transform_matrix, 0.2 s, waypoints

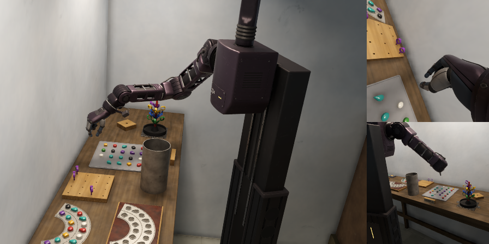R 492 -319 983, 10 -13 -99, 98 20 8, 6, tips 13 26 105, 13 52 105, 6 37 62, -8 34 55, -18 33 50. Base. Camera 683 1199 1740, -32 -86 -41, -95 31 10
matrix: -0.192 0.976 0.103 0.492 0.971 0.204 -0.128 -0.319 -0.145 0.075 -0.987 0.983; gripper: 0.006; thumb: 0.013 0.026 0.105; index: 0.013 0.052 0.105; middle: 0.006 0.037 0.062; ring: -0.008 0.034 0.055; little: -0.018 0.033 0.050
base: 0.000 0.000 0.000

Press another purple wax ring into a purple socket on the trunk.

matrix: -0.150 0.978 0.146 0.528 0.973 0.172 -0.156 -0.265 -0.178 0.119 -0.977 0.975; thumb: 0.013 0.026 0.104; index: 0.013 0.053 0.105
